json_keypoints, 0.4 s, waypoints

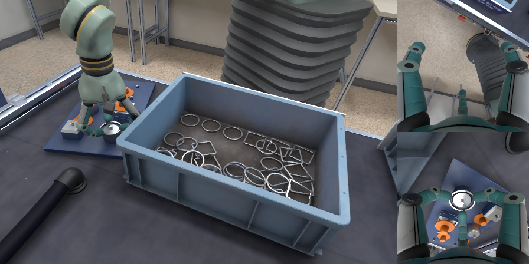R 115 -709 44, 2 -1 -100, -63 -78 -1, 44, tips 0 -31 133, 25 14 133, -26 14 133. L 481 107 377, 0 0 -100, 0 -100 0, 142, tips 0 82 147, 71 -41 147, -71 -41 147. Base. Camera 596 -815 443, -60 46 -65, 55 83 7
{"right": {"points": [112.7, -708.7, 163.8, 135.5, -684.7, 44.1, 95.4, -734.0, 43.5], "thumb": [0.0, -31.0, 133.1], "index": [25.1, 14.3, 132.5], "middle": [-25.7, 14.4, 132.9]}, "left": {"points": [481.6, 107.2, 497.4, 481.4, 26.3, 377.3, 481.1, 188.4, 377.5], "thumb": [0.0, 82.0, 146.6], "index": [71.1, -41.1, 146.5], "middle": [-71.1, -41.1, 146.5]}, "base": [0.0, 0.0, 0.000]}

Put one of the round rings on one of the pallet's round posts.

{"right": {"points": [112.7, -708.4, 144.1, 130.8, -690.4, 24.4, 100.2, -728.1, 23.9], "thumb": [0.0, -16.5, 125.1], "index": [8.9, 4.1, 122.5], "middle": [-10.9, 2.7, 123.5]}, "left": {"points": [481.4, 107.5, 497.4, 481.3, 26.6, 377.4, 481.0, 188.7, 377.5]}}
